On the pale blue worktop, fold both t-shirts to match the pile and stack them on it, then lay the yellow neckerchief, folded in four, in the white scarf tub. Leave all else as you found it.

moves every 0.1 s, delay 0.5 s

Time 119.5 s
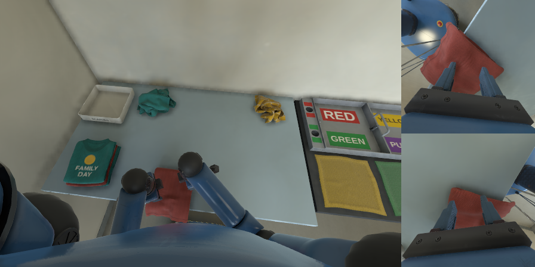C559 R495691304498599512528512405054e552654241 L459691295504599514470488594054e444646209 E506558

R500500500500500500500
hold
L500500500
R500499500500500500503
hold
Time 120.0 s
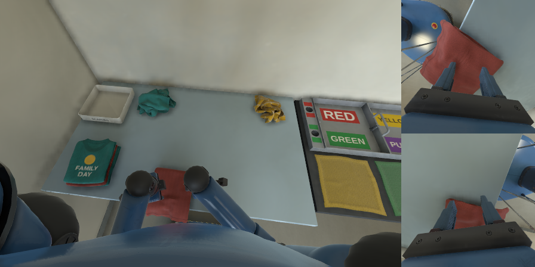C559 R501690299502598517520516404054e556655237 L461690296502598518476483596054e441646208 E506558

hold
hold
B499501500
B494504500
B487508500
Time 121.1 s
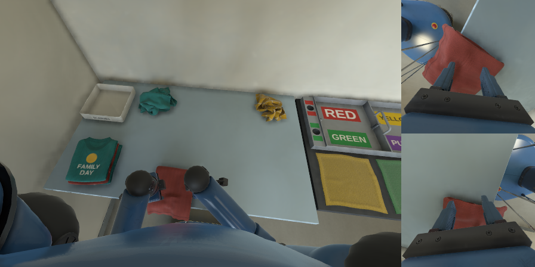C559 R501690298502599517520516403057e556655236 L460690295502598517476484596057e441646208 E506558

B457527500
B456528499
B456528499
B457527499
B460525500
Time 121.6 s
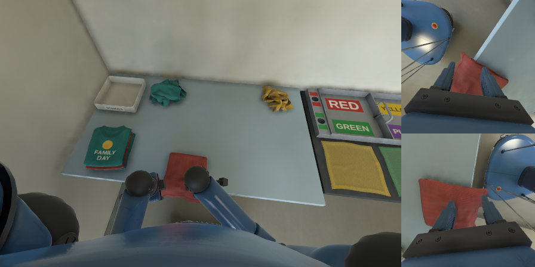C559 R501690299502598517520516403057e558655239 L460690295502598518476483596057e443646210 E506558

B464522500
B468519500
B473517499
B479514499
B485509500
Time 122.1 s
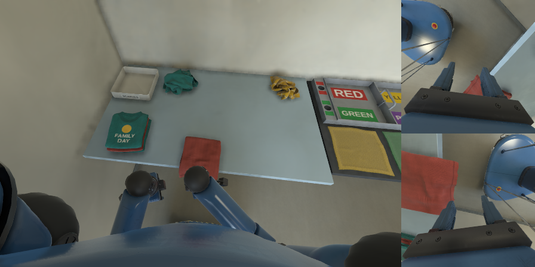C559 R501690299502598517520517404057e559655239 L461690296502598518476483596057e444646211 E506558

B492504500
hold
hold
hold
hold
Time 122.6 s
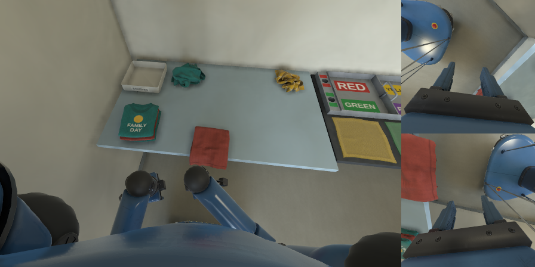C559 R501690299502598518520517404057e557655238 L461690296502598518476483596057e443646210 E506558

hold
hold
hold
hold
hold
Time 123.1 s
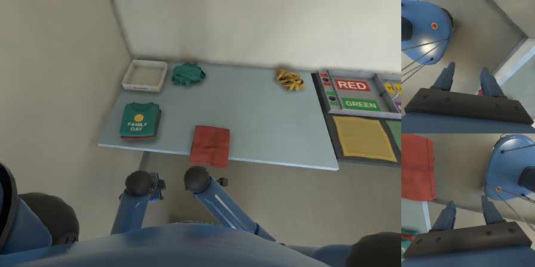C559 R501690298502599517520516403057e556655236 L460690295502598518476483596057e441646208 E506558

R503500503502502500503 L504500505502502501503
R507500505505503501507 L508500509505504501507
R510501506507505502500 L512501513507506501500
R513502508509507502512 L515501515509507502512
R514502509510507502500 L516502517510507502500
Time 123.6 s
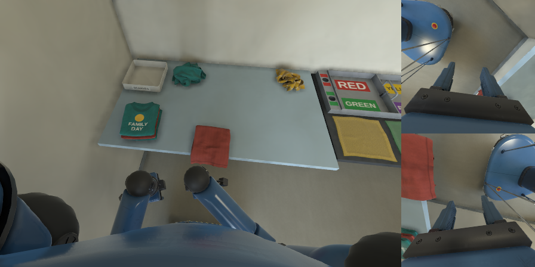C559 R501690299502598517520517403057e556655236 L460690295502598518476483596057e441646208 E506558

R514503510510507501506 L516503516510507502506
R513504510510507501500 L515503516510508502500
R512504509510507502505 L515504515510508502505
R512504508510507502500 L514504513510508502500
R512504507510506502504 L514504512509508502505
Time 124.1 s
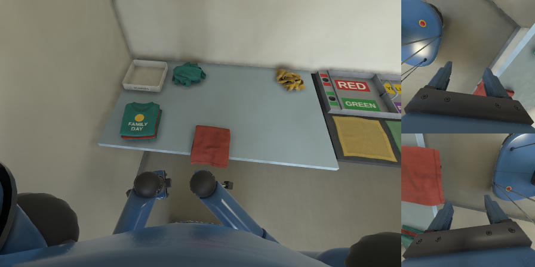C559 R507691303502595531510530405069e562655231 L467691303502595531488469594069e436647212 E506558

R511504507510506502500 L513504511510507502500
R510505508510506501500 L513504510511506501500
R510505508511503500500 L512505509511503500500
R510505508512501499503 L511505510512501499500
R510506507513500499500 L511506509512500499500
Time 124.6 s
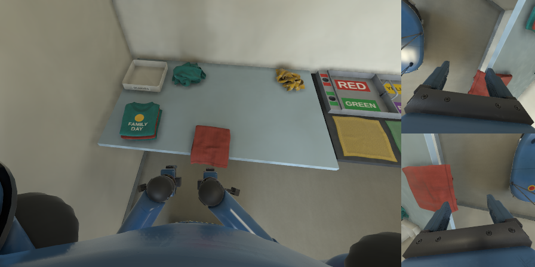C559 R514693307504588548497548412084e569654225 L476693311504588547503452588085e431647216 E506558

R510507507513500499500 L511506508512500499503
R510508507512500498500 L511507508513500499500
R509508507512500498500 L511508508513500498505
R509508507513500499500 L511508507512500498500
R509509507513500499504 L510509507512500499500
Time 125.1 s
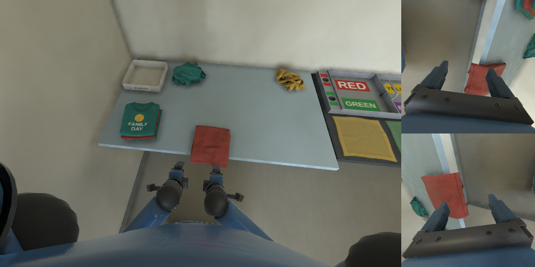C559 R519696312507577563492564423087e574652221 L482696316506577564508436576085e426647218 E506558

R508510506512500499500 L510510506512500499500
R508510505512500499505 L509510505512500499500
R508511505512500499500 L509511505513500498500
R507511505512500498504 L509511504513500498503
R506510505511500498500 L507510503511500499500
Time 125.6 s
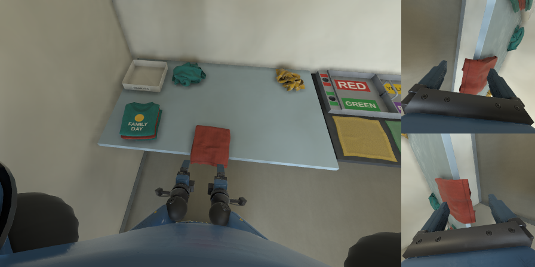C559 R524700316509559580494581441087e579651217 L488700320508559580506420559090e423647223 E506558

R505509504510500499500 L506509502509500499504
R504507502507500500500 L505507501507500499500
R502505501505500500500 L503504500505500499500
L501502500
hold
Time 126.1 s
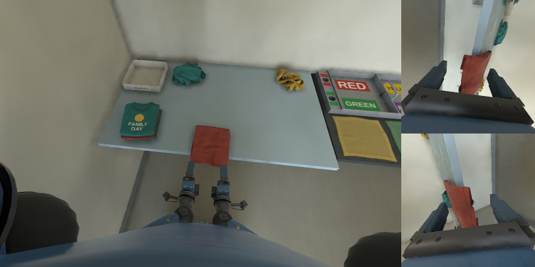C559 R528706319510539592496592461093e579651218 L493706323509538592504408538090e425650231 E506558

hold
hold
hold
hold
R501500500
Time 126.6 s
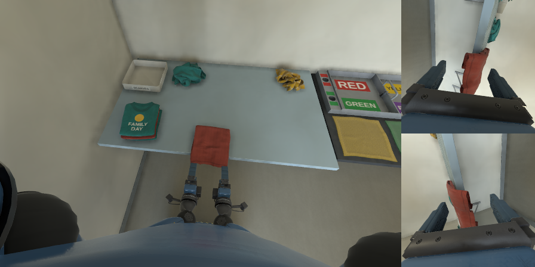C559 R530709319510529595497596471093e577651219 L495709323510529595503404529094e428651235 E506558

hold
R501500500
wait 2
R500499500
L500499500
R500499500e502505498 Le497505498
Re504510497 Le495510497
Re505513496 Le493513496
Re506514495 Le493514496
Re506516495 L500499500e493516496
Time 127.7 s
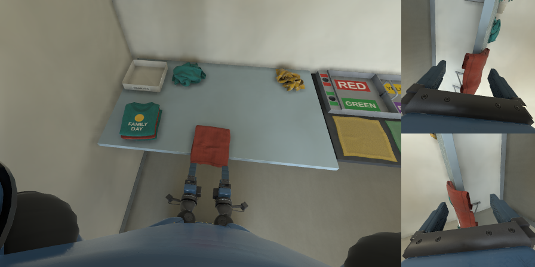C559 R530709320510530595497596471093e577651219 L495709323510529595503404529094e428651235 E506558

Re506516495 Le493516496
Re505516496 Le494516497
Re504515497 Le495515497
R500500500e504513497 L500500500e496513498
Re503511498 Le497511498
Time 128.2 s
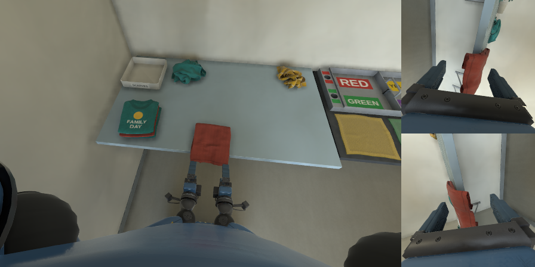C559 R530702320510530595497595470093e580651217 L494702323510530595503404529094e425651233 E506558

R500500500 L500500500
hold
hold
hold
R499501500503500499500 L500501500503500500500
